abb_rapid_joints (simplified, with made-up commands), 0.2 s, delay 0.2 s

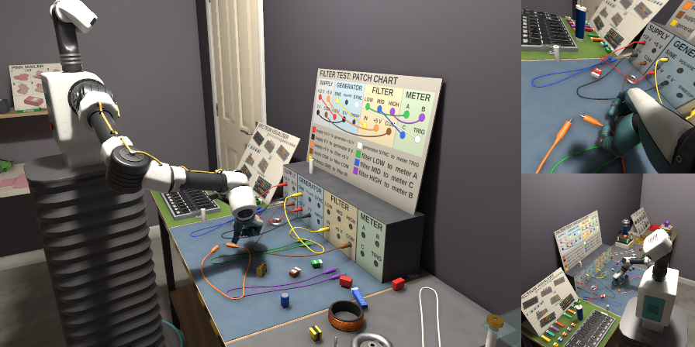R joints -14 66 86 108 -58 -48, 328 -462 34, -16 26 -95, 84 55 0, 10, tips 18 29 107, 18 65 108, 6 43 74, -10 40 66, -21 40 60. Torso joints 446. Base. Camera -219 -1464 637, 51 80 -32, 84 -55 -3
MoveAbsJ [-13.7,66.0,85.9,107.8,-58.2,-48.2], v10, fine, tool0;
g_MoveTo 10.0;
Set_thumb [17.9,28.9,106.6];
Set_index [17.9,64.6,108.2];
Set_middle [6.1,43.2,74.4];
Set_ring [-10.1,40.2,66.1];
Set_little [-21.3,39.5,59.6];
Set_torso [445.7];
Set_base [0.0,0.0,0.0];

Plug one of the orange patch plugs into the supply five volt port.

MoveAbsJ [-15.2,61.4,87.9,102.4,-57.1,-47.2], v150, fine, tool0;
g_MoveTo 9.9;
Set_thumb [17.9,29.4,106.8];
Set_index [17.9,63.8,107.8];
Set_middle [6.1,43.3,74.5];
Set_ring [-10.2,40.2,65.5];
Set_little [-21.0,39.7,59.6];
Set_base [0.1,0.1,0.0];
